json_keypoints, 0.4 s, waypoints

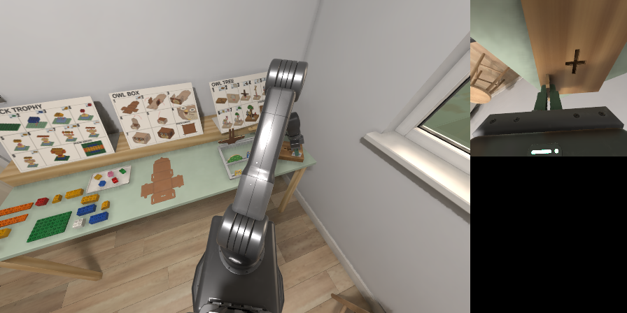R 581 -287 56, -4 -37 -93, 100 -9 -1, 5. Base. Camera -89 7 711, 68 7 -73, 10 -100 0
{"arm": {"points": [585.9, -242.4, 167.5, 568.3, -286.2, 56.5, 593.2, -288.5, 56.3]}, "base": [0.0, 0.0, 0.000]}

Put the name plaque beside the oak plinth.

{"arm": {"points": [584.8, -242.9, 162.6, 555.5, -284.9, 51.3, 605.2, -289.4, 51.1]}, "base": [0.0, 0.1, 0.000]}
